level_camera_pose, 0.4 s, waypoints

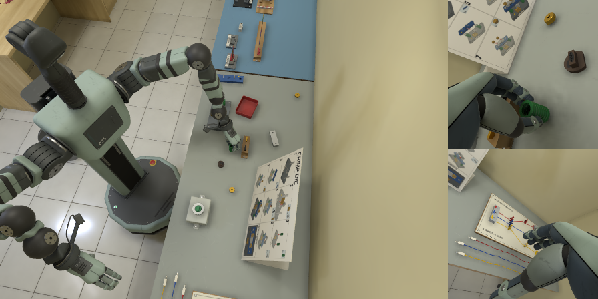R -344 855 61, 0 100 0, 83 0 -55, 81, tips 13 -10 103, 18 89 104, 3 90 105, -11 90 102. L 23 1205 626, 0 100 0, -70 0 72, 19, tips 13 -22 105, 20 -54 105, 6 -54 106, -8 -34 55. Base. Camera 1241, -1 89 45, 100 1 0
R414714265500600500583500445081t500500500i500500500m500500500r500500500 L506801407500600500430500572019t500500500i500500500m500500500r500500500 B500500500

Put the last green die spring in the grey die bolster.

L502791413500600500429500571003t501491497i499505499m499505498r500500496 B500499500
